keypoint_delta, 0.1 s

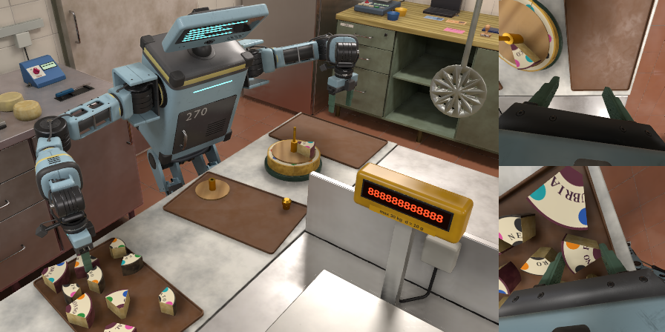R -479 961 1008, 0 100 0, -57 0 82, 64. L 334 791 1645, 0 100 0, 79 0 61, 81. Base. Camera 1003, 0 54 84, 100 1 0

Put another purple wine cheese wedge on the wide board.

R500496500498500504502500496 L500500500 B500500500
